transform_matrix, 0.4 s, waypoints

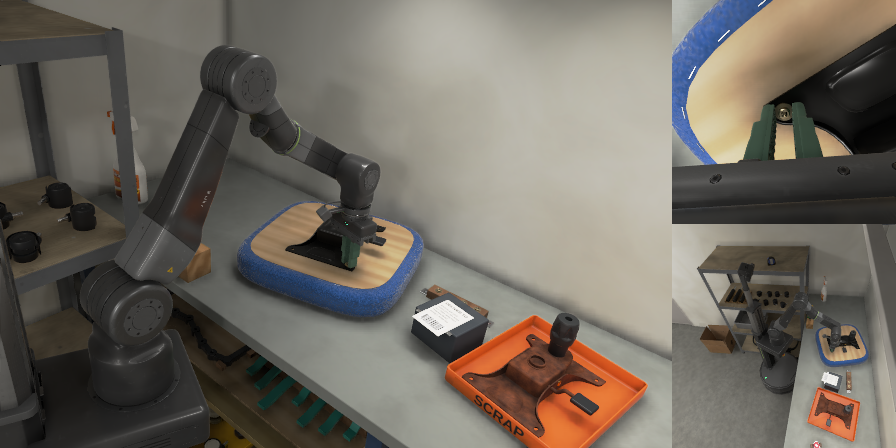R 579 110 1024, 0 -1 -100, -18 98 -1, 15. Base. Camera -21 -822 1711, 45 76 -47, 88 -46 9
matrix: -0.984 -0.177 0.003 0.579 -0.177 0.984 -0.005 0.110 -0.002 -0.006 -1.000 1.024; gripper: 0.015
base: 0.000 0.000 0.000

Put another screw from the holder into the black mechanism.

matrix: -0.984 -0.177 0.002 0.581 -0.177 0.984 -0.005 0.109 -0.001 -0.005 -1.000 1.031
